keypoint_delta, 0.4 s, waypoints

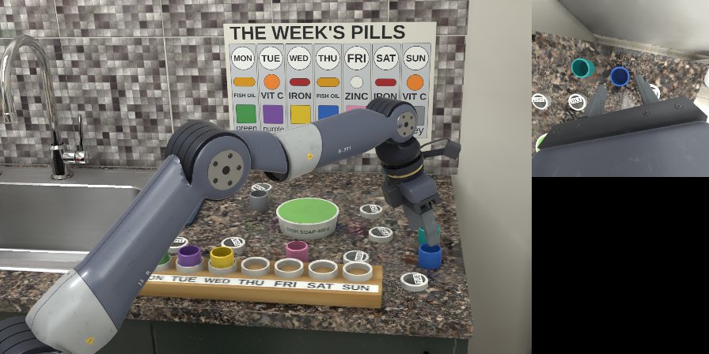R 250 607 1181, 30 95 10, 30 0 -95, 54. Base. Camera 1535, -2 39 92, 100 4 0

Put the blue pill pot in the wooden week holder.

R512540504 B500500500
